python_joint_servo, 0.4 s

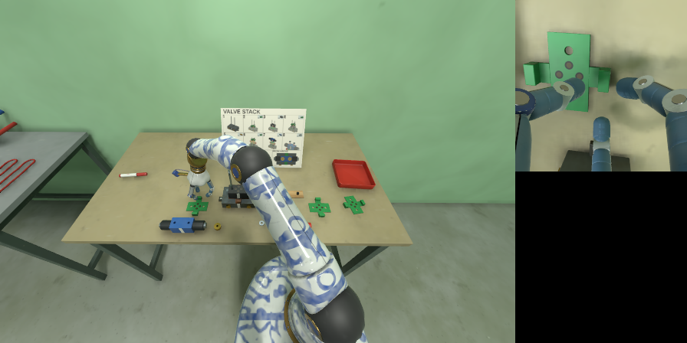R joints -31 57 14 64 0 59 66, 502 413 43, -11 16 -98, 88 -45 -17, 39, tips 0 -25 147, 21 12 147, -28 17 149. Torso joints 568. Base. Head 0 48. Camera 19 152 731, 67 0 -74, 0 -100 0
arm.servo_j([-0.547, 1.003, 0.239, 1.114, -0.004, 1.022, 1.156])
arm.gripper.move(0.039)
arm.move_thumb(0.000, -0.025, 0.147)
arm.move_index(0.021, 0.012, 0.147)
arm.move_middle(-0.028, 0.017, 0.149)
torso.move(0.568)
base.move(0.000, 0.000, 0.000)
head.move(0.001, 0.839)

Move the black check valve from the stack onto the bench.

arm.servo_j([-0.455, 0.872, 0.312, 1.108, -0.063, 1.230, 0.999])
arm.gripper.move(0.086)
arm.move_thumb(0.000, -0.053, 0.147)
arm.move_index(0.046, 0.027, 0.147)
arm.move_middle(-0.046, 0.027, 0.147)
